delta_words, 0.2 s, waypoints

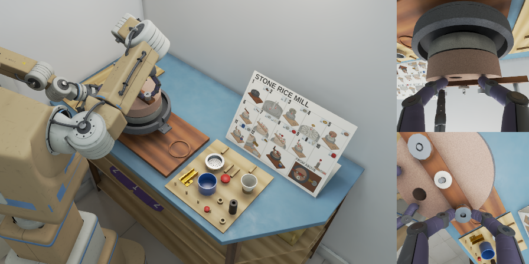R -187 1007 1030, 4 100 2, 97 -4 25, 21, tips 0 -19 145, 0 19 146. L -297 1030 1034, 70 58 42, -52 0 86, 50, tips 0 34 146, 0 -33 147. Base. Camera 1229, 0 77 64, 100 0 0

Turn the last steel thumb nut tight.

R near 1 tipaway 1 cw 26 tipleft 1 close 15t500523489i500468485 L down 1 tipaway 0 open 1t500500501i500500501 B500500500
